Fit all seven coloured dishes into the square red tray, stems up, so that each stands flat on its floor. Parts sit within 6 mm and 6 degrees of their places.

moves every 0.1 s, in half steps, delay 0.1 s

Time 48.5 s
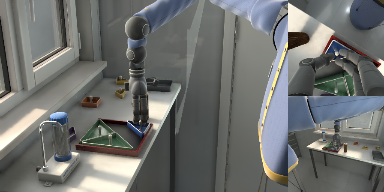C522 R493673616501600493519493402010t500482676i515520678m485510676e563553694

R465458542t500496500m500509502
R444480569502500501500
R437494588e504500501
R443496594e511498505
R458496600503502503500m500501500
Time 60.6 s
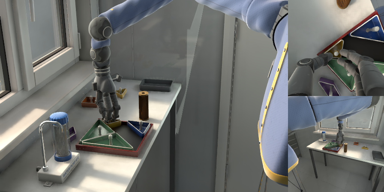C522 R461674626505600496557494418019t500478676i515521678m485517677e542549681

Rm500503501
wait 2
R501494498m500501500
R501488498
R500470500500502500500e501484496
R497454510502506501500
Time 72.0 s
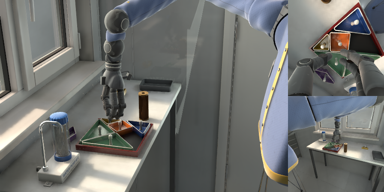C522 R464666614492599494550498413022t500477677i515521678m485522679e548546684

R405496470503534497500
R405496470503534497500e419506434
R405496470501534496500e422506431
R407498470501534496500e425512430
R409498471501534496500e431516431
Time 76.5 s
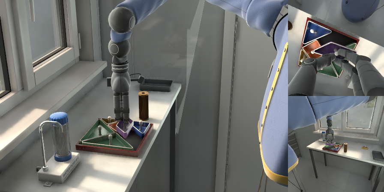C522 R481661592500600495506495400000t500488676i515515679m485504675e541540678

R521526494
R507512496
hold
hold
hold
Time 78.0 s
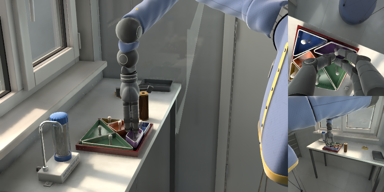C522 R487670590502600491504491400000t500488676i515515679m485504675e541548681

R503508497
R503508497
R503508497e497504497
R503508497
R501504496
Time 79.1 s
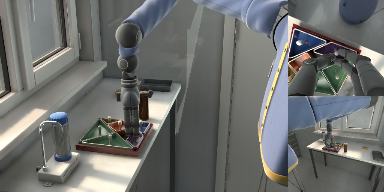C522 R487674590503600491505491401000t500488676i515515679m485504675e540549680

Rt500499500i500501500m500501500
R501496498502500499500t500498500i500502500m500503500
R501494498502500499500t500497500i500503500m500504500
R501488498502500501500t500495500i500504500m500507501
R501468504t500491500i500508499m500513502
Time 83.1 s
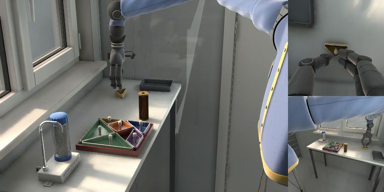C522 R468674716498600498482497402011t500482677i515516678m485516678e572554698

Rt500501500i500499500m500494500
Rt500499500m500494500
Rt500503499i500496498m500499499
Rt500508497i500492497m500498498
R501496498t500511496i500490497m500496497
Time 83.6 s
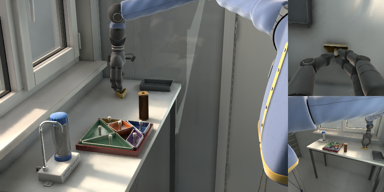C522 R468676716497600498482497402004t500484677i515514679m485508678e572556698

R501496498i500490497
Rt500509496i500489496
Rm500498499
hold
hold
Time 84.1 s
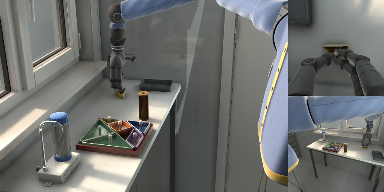C522 R468676716497600498482497402000t500487676i515514679m485504676e572556698

R501466498
R502436492
R505420470e509470498
R509426442499502498500e503472497
R509450413497504497500e503480497
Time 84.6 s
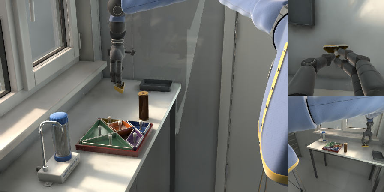C522 R468666714497600498482497402000t500487676i515514679m485504675e575552699

R510478395497504497500
R511496386497504495500
R511496386
R511498386497504497500e485500495
R513498387497504497500e479494492
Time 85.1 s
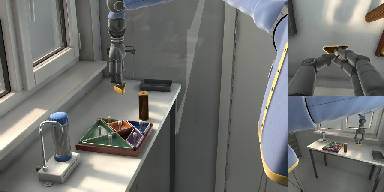C522 R470660688499600497479496402000t500487676i515514679m485504675e576549699

R511498384497504497500
R511498384497504497500
R511496386497504497500
R511498386498504499500e469498487
R513498387498504499500e469498487
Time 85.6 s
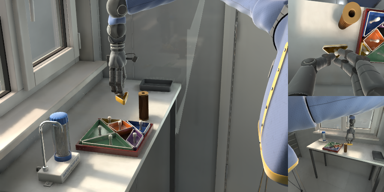C522 R473660658501600495475496403000t500487676i515514679m485504675e570548696

R511496384498504499500e461496482
R511496384498504499500e460498482
R511496384498504499500e454498478
R513498387498504499500e453498476
R513498387498504499500t500507497i500488495e450498473
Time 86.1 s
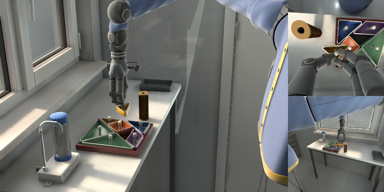C522 R475660631501600495471496404000t500487676i515514679m485504675e560545691

R511502391498504499500e446500470
R509506398498504499500e446504470
R507520427e459512477
R506530460
R502520486
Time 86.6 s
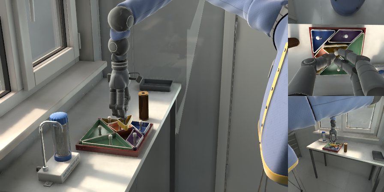C522 R478663602501600495468496405000t500487676i515514679m485504675e545545682

hold
R502498499
hold
hold
hold
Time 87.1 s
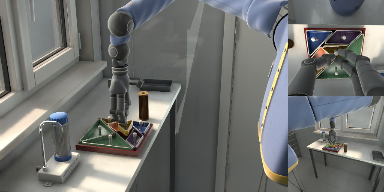C522 R478666601501600494468495405000t500487676i515514679m485504675e544546682

hold
R502496501
hold
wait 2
R501500498500504500500
R496502499496508499500
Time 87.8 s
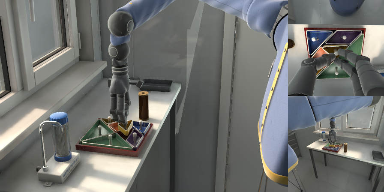C522 R478666601501600494468495405000t500487676i515514679m485504675e544546682

R496504501496510499500
R498506501
R501508498
R501508496
R501508496500498500500
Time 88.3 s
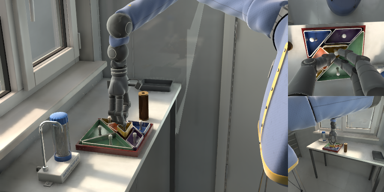C522 R477668601501600492463493407000t500487676i515514679m485504675e545549683

R501508496500496500500t500507498i500487495
R501510496499494502500
R502510499499494502500
R502508499500496500500
R501508498500496500500
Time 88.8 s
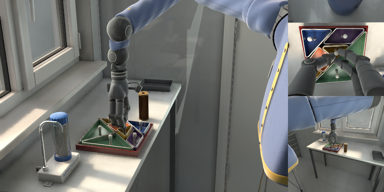C522 R477671601501600492466493406000t500487677i515514679m485504675e544550683

R501508496500494500500
R501508498
R501504498
R501502498
hold
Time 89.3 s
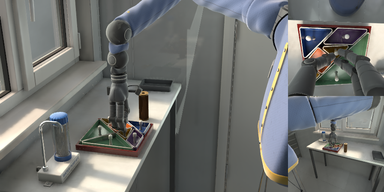C522 R477674601502600492469493405000t500487677i515514679m485504675e543552683

hold
Rt500505498i500490496
Rt500502499i500497499
R502496499501500502500t500499500i500501500m500501500
Rt500498500i500502500m500503500
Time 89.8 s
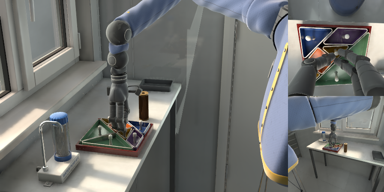C522 R477674601502600492469493405000t500487677i515514679m485504675e543552683

R503494497t500496500i500503500m500504500
R503490497t500496500i500504500m500505501e501492498
R501480496t500491500i500507499m500512502
R501466498t500493500i500505499m500513502
R498444499i500503499m500511502
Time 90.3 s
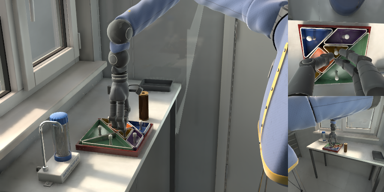C522 R477672601501600492469493405010t500481677i515519679m485509676e544550683

R496422501t500499500
R482404503m500503501e512452495
R473402507e507446490
R469420505e501444484
R476448505m500501500e497448480
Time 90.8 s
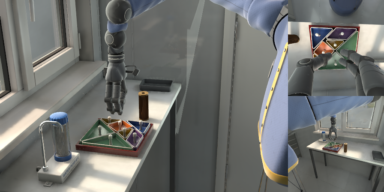C522 R473652602500600492469493405022t500477677i515522678m485520678e547540682

R484474504e498468487
R496490501
hold
hold
hold
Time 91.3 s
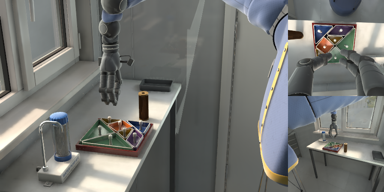C522 R470646603501600492469493405022t500477677i515522678m485521678e547532679

hold
hold
hold
hold
hold
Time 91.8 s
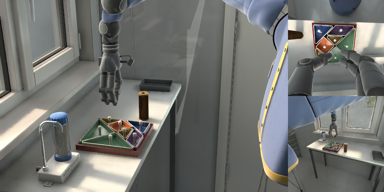C522 R470646603501600492469493405022t500477677i515522678m485521678e547532679

hold
hold
hold
hold
hold
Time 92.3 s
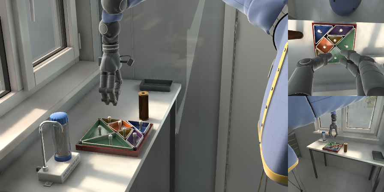C522 R470646603501600492469493405022t500477677i515522678m485521678e547532679

done
